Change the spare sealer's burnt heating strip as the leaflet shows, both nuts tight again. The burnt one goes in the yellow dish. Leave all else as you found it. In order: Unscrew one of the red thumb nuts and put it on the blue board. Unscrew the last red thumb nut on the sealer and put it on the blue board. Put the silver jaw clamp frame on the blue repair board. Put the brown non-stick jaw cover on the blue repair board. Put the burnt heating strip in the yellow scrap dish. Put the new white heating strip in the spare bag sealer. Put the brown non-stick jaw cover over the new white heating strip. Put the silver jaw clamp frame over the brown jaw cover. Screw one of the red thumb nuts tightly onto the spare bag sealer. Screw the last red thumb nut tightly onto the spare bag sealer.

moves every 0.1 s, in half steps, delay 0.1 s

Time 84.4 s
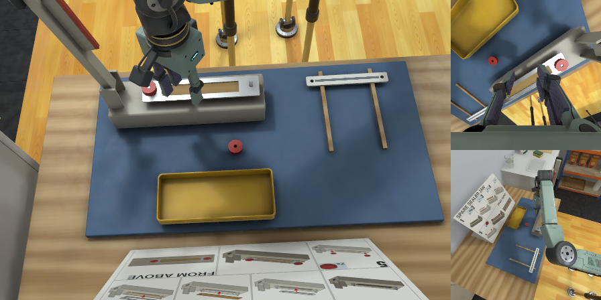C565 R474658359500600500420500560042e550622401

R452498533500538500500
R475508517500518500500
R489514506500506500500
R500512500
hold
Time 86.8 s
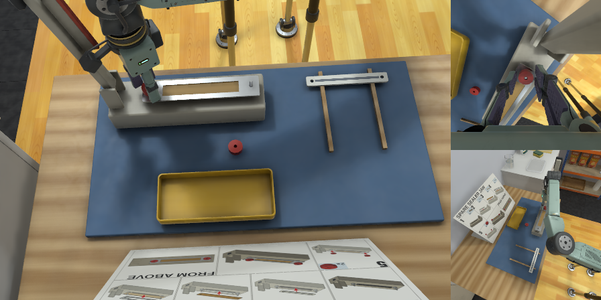C565 R458667366500600500447500585031e540624398

hold
hold
R498500501500500500492
R500500500500478500500
R500500500500438500500
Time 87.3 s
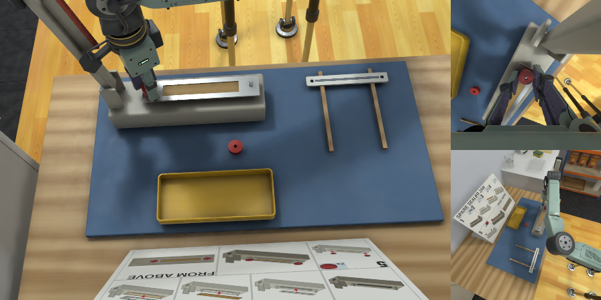C565 R458667366500600500447500585026e540624398

R500500500500408500504
R498500501500398500500
R498500501500398500500
R498500501500398500500
R500500500500398500500
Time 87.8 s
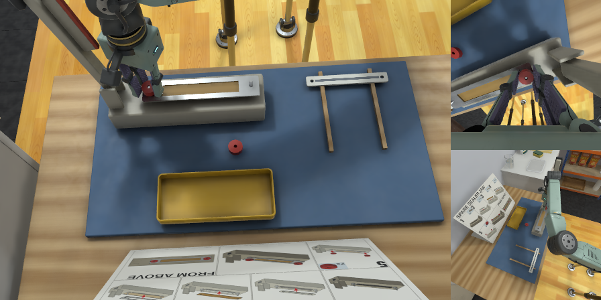C565 R458667366500600500403500526026e541620400

R500500500500400500500
R500500500500398500500
R498500501498400501500e501486504
R497500500498398501500e500506497
R499500498498398501500
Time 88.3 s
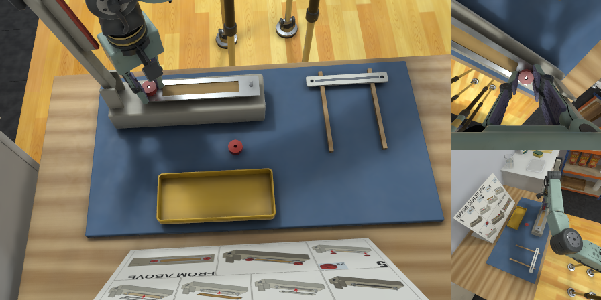C565 R458667366500600500422500438026e540615402

R499500498498398501500
R499500498498398501500e501484507
R499500498498420501500
R499500498498462501500
hold
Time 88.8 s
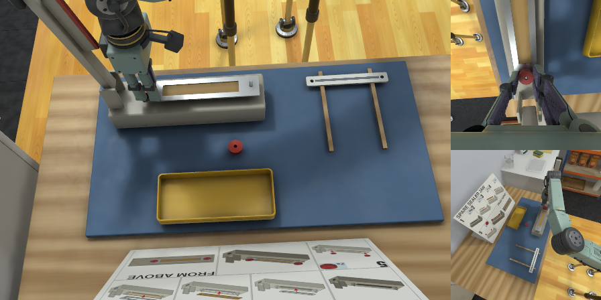C565 R458667366500600500498500400026e540613402

hold
R499500498498500501515
R499500498498500501508
hold
hold
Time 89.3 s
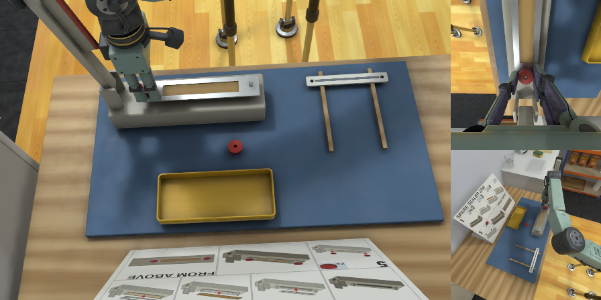C565 R458667366500600500504500400031e540613403

R501500502500510500500
R500500500500550500500
R502500499500592500500
R502500499500612500500
R500500500502618499500
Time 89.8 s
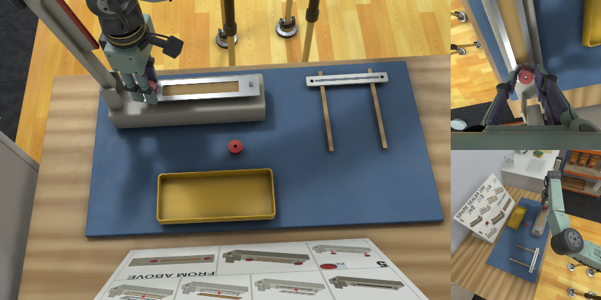C565 R458667366499600500469500405034e541615402

R500500500500620500500
R500502500500620500500
R500500500499618498500
R498500501499616498500
R498500501500618500500
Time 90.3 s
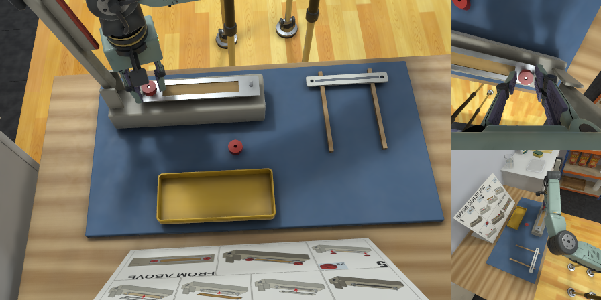C565 R458667366500600500401500484034e541621399

R500502500500620500500
R502500499500620500500
R500500500500610500500e497522493
R500500500500568500500
R500500500500526500500
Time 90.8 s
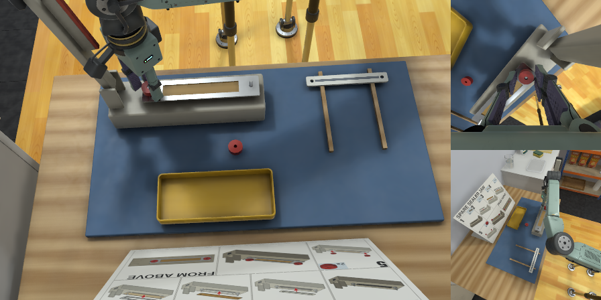C565 R458667366500600500438500579034e540626398

R500500500
hold
R500500500500500500486
hold
hold
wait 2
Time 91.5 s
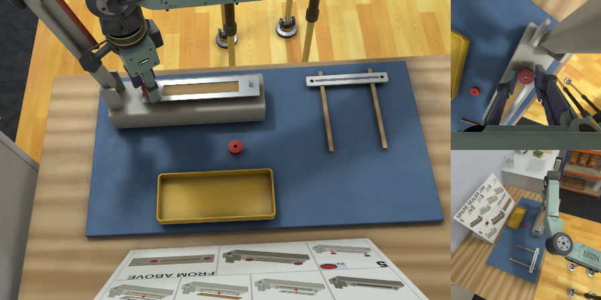C565 R458667366500600500448500585034e540627398

hold
hold
hold
hold
R500500500500500500493
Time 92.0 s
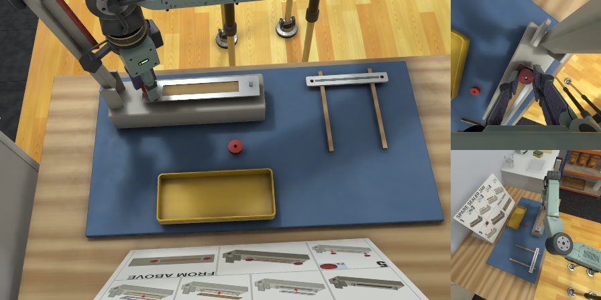C565 R458667366500600500448500585026e540627398

R500500500500492500500
R500500500500452500500
R500500500500408500500
R498500501500384500500
R498500501500380500500
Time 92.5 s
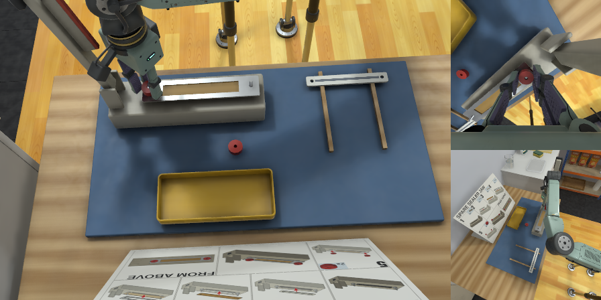C565 R458667366500600500416500554026e540625398

R498500501500380500500
R500500500500382500500
R499500498500382500500
R499500498500382500500e499484506
R499500498500382500500
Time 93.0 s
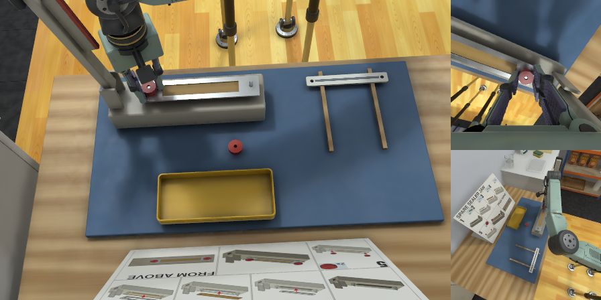C565 R458667366500600500414500450026e541619400

R499500498500382500500
R499500498498382501500
R499500498498388501500
R499500498500430500500
R499500498500472500500
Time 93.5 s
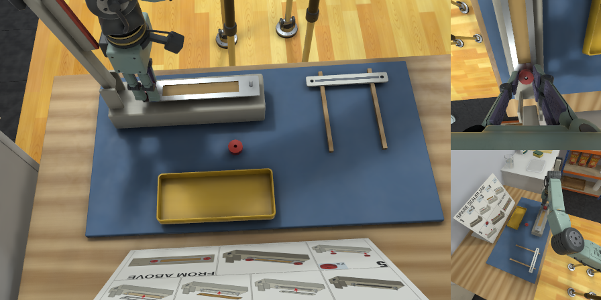C565 R458667366500600500498500400026e540613402

hold
hold
R499500498498502501514
R499500498498502501508
hold
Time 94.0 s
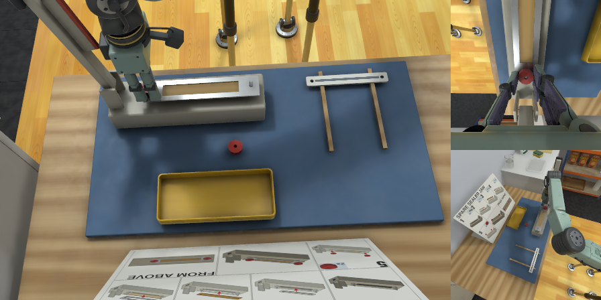C565 R458667366500600500503500400030e540613403

hold
R501500502502508499500
R501500502502548499500
R500500500500592500500
R500500497500616500500
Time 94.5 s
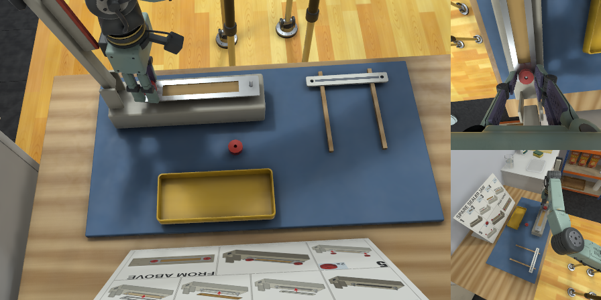C565 R458667366500600500480500402034e540613402

R500502500500620500500
R500500500500620500500
R500500500500620500500e500528490
R500500500500616500500
R500502500499618498500
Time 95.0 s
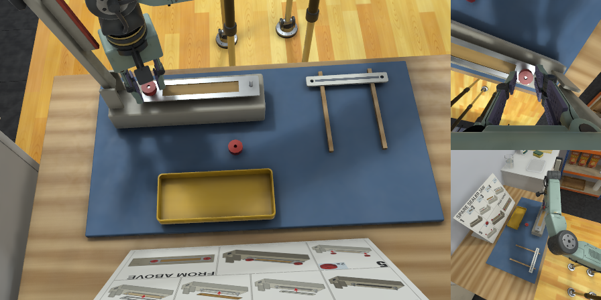C565 R458667366500600501404500473034e541620400

R500500500499618498500
R498500501500618500500
R498500501500618500500
R500502500500612500500
R500500500500570500500
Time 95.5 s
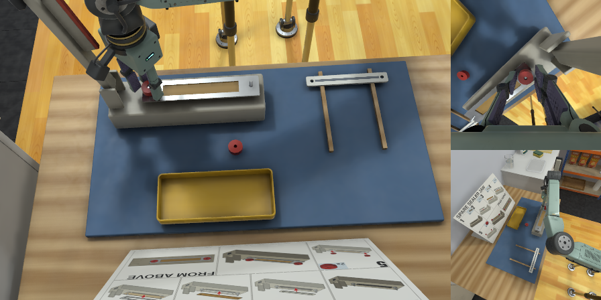C565 R458667366500600500431500572034e540625398

R500500500500526500500
hold
hold
R500500500500500500487
hold
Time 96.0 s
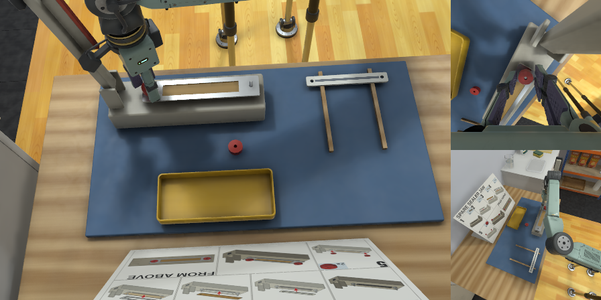C565 R458667366500600500448500585034e540626398

hold
hold
hold
hold
R500500500500492500493
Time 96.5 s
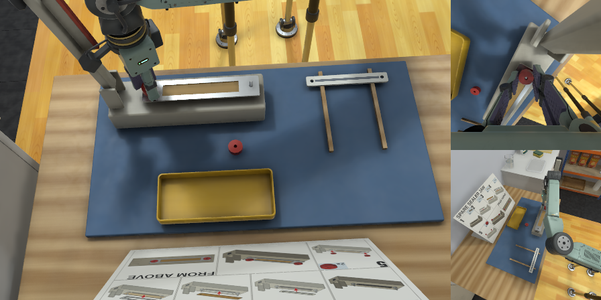C565 R458667366500600500448500585026e540626398

R500500500500452500500
R500500500500408500500e503494503
R500500500500386500500
R498500501500380500500
R498500501500380500500
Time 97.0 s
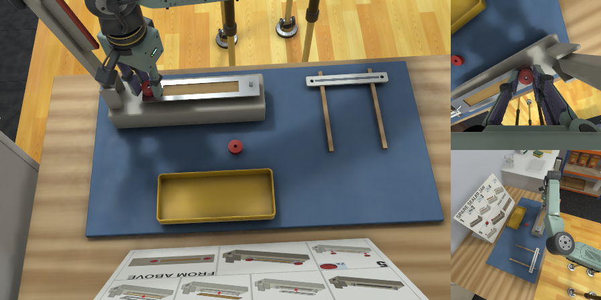C565 R458667366500600500406500534026e540625398

R498500501500382500500
R500500500498382501500
R500500500498382501500
R500500500498384501500
R497500500498384501500
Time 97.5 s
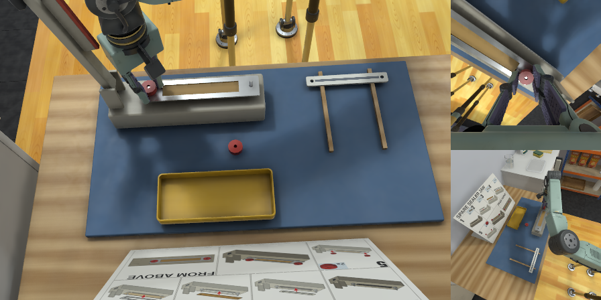C565 R458667366500600500426500432026e541618400

R499500498498380501500e498482507
R499500498498388501500
R499500498498432501500
R499500498498474501500
hold
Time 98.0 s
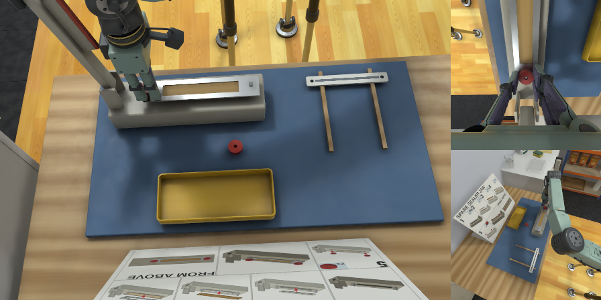C565 R458667366500600500502500400026e540614402

hold
R499500498498500501515
R499500498498500501508
hold
hold
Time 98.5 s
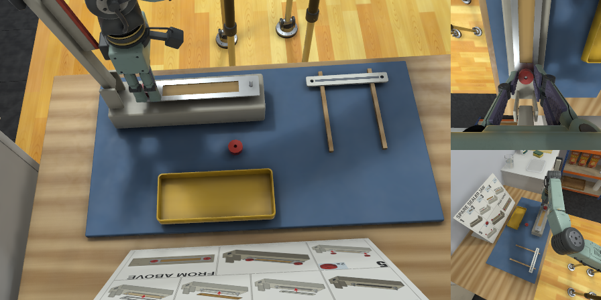C565 R458667366500600500504500400033e540613402

R500500500500508500500
R500500500500550500500
R500500500500594500500
R502500499500614500500
R502500499500616500500
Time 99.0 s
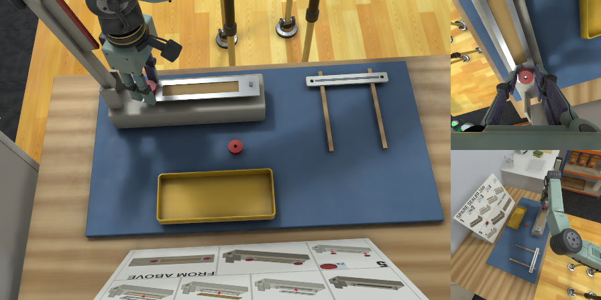C565 R458667366500600500458500409034e541616402

R500500500500616500500
R500500500499616498500
R500502500499618498500
R500500500500618500500
R498500501502618499500
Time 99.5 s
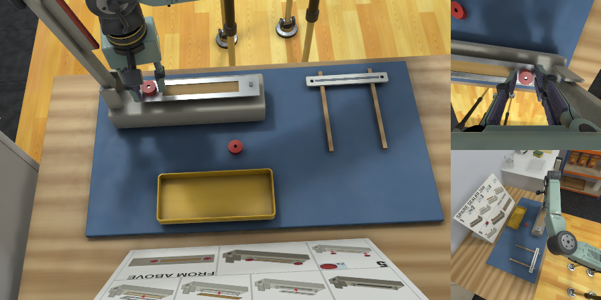C565 R458667366500600500400500495034e541621399

R500500500499616498500
R500502500500616500500
R501502502500608500500
R500500500500570500500
R500500500500526500500
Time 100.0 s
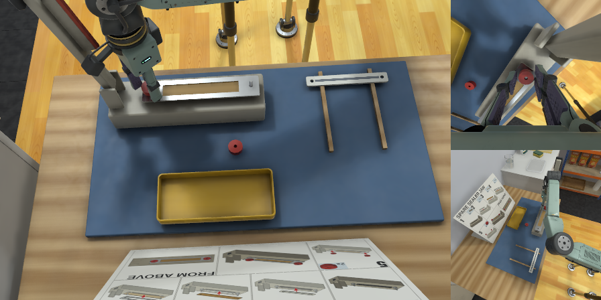C565 R458667366500600500444500583034e540626398

hold
R500500500500500500500
hold
R500500500500500500486
hold
hold
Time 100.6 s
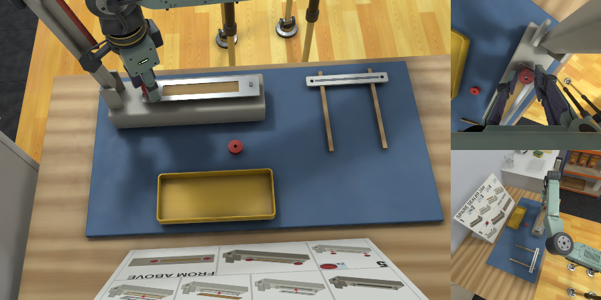C565 R458667366500600500448500585031e540626398

hold
hold
hold
R500500500500492500493e499504498
R500500500500452500500e496500498
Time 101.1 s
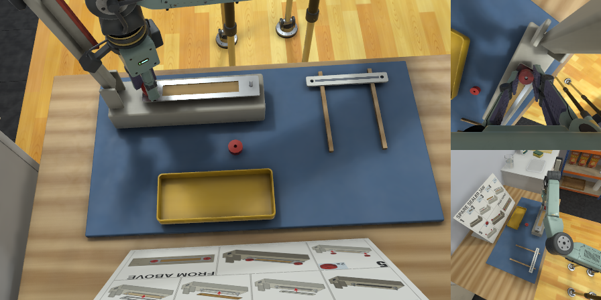C565 R458667366500600500447500585026e540626398

R498500501500408500500
R498500501500386500500
R500500500500384500500
R500500500500380500500
R500500500500382500500
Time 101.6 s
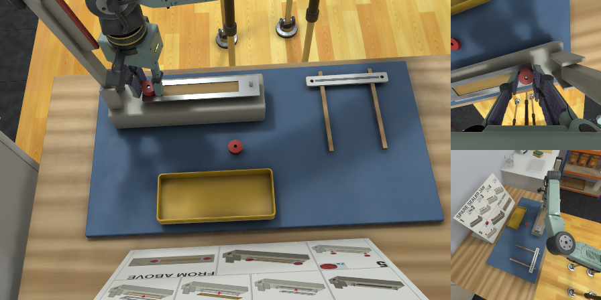C565 R458667366500600500401500513026e540624399

R497500500500382500500
R497500500500382500500
R499500498498380501500
R499500498498380501500e501480507
R499500498498384501500
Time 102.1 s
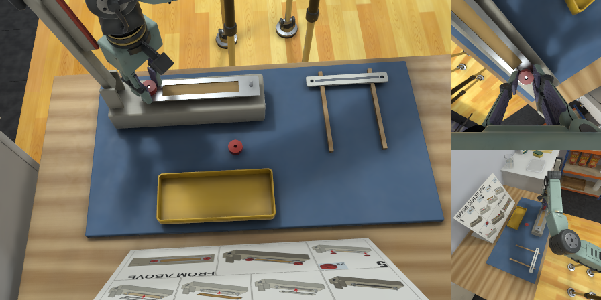C565 R458667366500600500443500417026e541617401

R499500498498392501500
R499500498498430501500
hold
hold
R499500498500500500500
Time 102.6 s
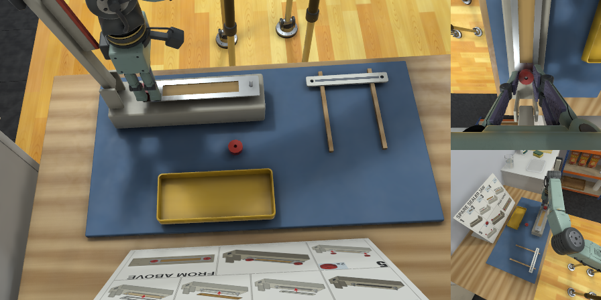C565 R458667366500600500503500400026e540613402

hold
hold
R499500498500502500515
R499500498500502500508
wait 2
R501500502500508500500
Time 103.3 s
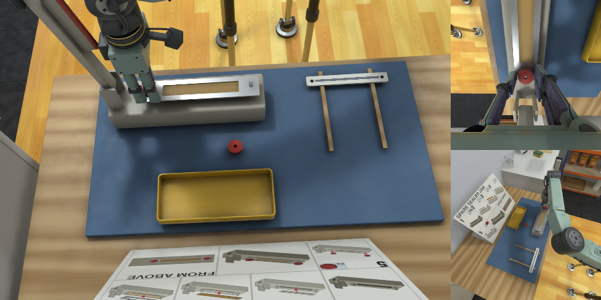C565 R458667366500600500503500400034e540613402

R500500500500548500500
R500500500500592500500
R500500500500614500500
R500500500500618500500
R500500500500618500500
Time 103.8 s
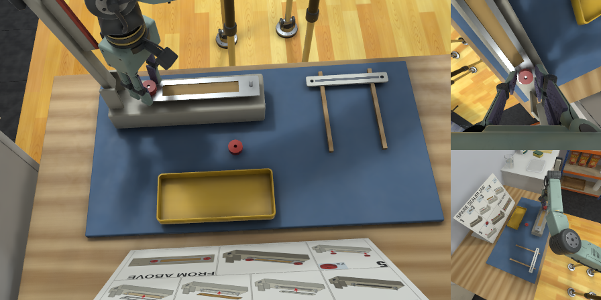C565 R458667366500600500440500420034e540617401

R500500500500618500500
R500500500500618500500
R500500500500618500500e498526491
R500500500500620500500
R500500500500620500500
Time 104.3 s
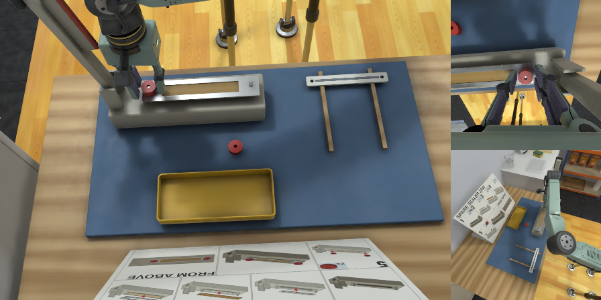C565 R458667366500600501401500516034e540623399

R500500500500618500500
R500500500500610500500
R500502500500570500500
hold
R500500500500504500500
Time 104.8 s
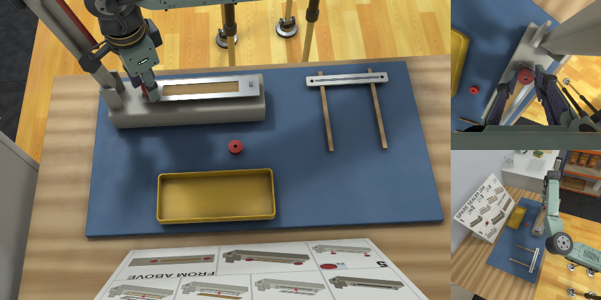C565 R458667366500600501447499585034e540627398

hold
hold
R500500500500500500487
hold
hold
hold
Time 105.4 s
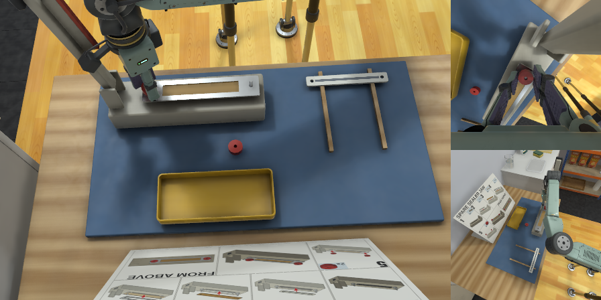C565 R458667366500600501448500585027e540627398

hold
hold
R500500500500492500493
R500500500500452500500
R500498500500408500500
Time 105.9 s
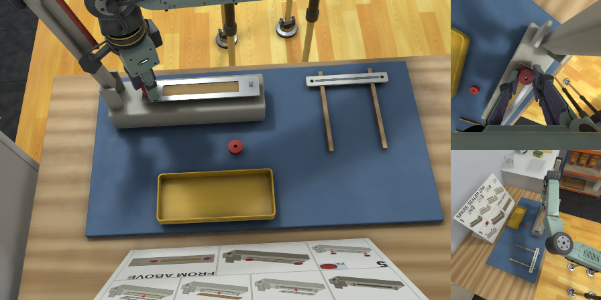C565 R458667366500600501443500582026e540627398

R498498501500386500500
R498498501500380500500e501486504
R498498501500380500500
R498498501500382500500
R498498501500382500500
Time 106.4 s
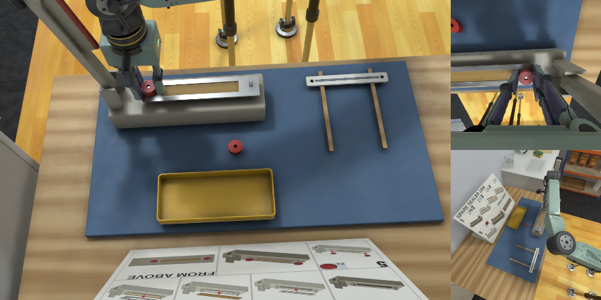C565 R458667366500600500400500491026e540623399

R498498501500384500500
R498498501500384500500
R498498501500382500500
R497498500499382498500
R499498498499388498500e498480510
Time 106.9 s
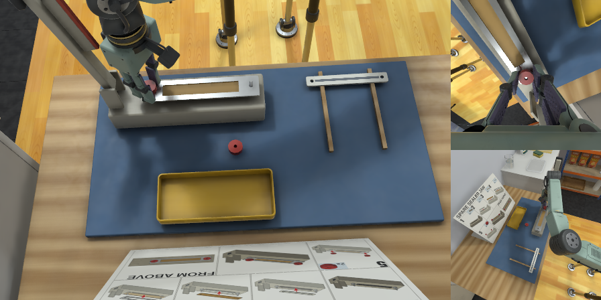C565 R458667366500600500461500408026e541616401

R499498498500428500500
hold
R499500498498496501500
hold
hold
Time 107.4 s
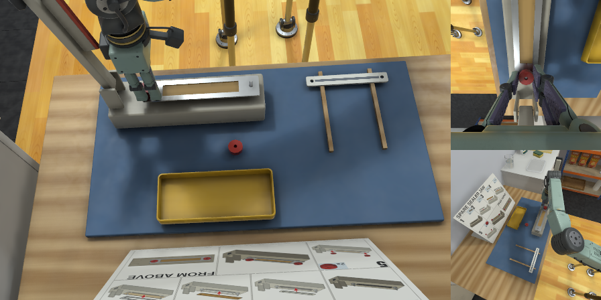C565 R458667366500600500504500400026e540614402

R499500498500502500514
R499500498500502500508
hold
R500500500498500501500
R500498500498508501500
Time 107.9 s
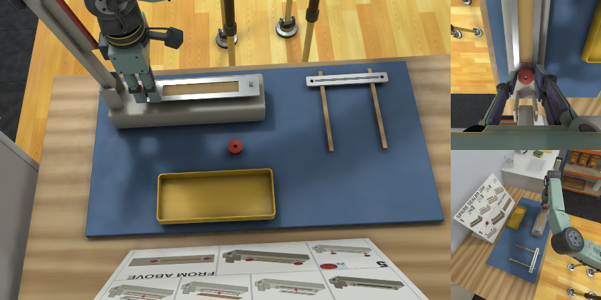C565 R458667366500600500503500400034e540614402

R500498500500548500500
R500500500500592500500
R500502500500614500500
R502502499500620500500
R501500502500620497500
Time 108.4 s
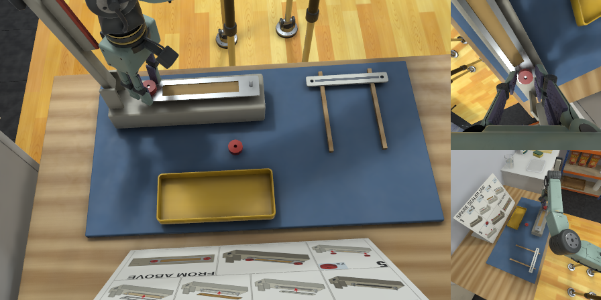C565 R458667366499600500441499420034e541617401

R500500500499618498500
R500500500500618500500
R500500500500620500500
R500500500500618500500
R500500500500620500500e495526491
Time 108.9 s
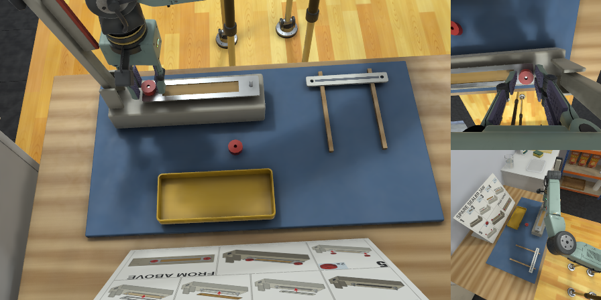C565 R458667366500600500401500516034e541622399

R500500500500618500500
R500502500499608498500
R500500500499570498500
R500500500500528500500
hold
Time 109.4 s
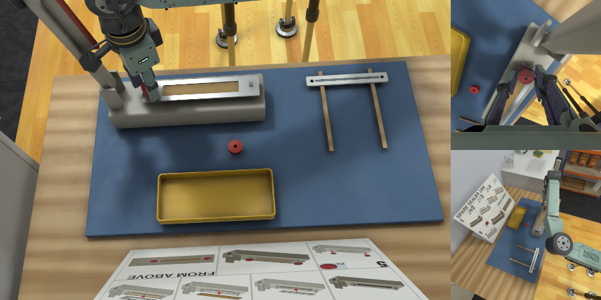C565 R458667366500600500447500585034e540627398

hold
R500500500500498500486
hold
hold
hold
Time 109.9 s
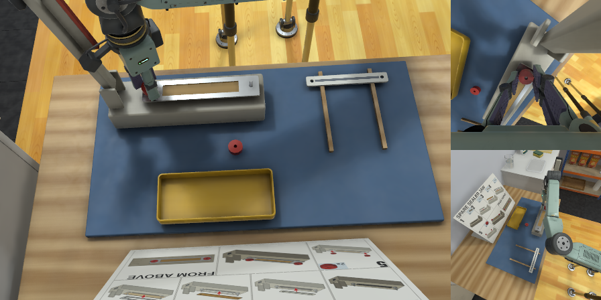C565 R458667366500600500448500585026e540627398

hold
R500500500500500500492
R500500500500492500500
R500500500500452500504
R500500500500408500500
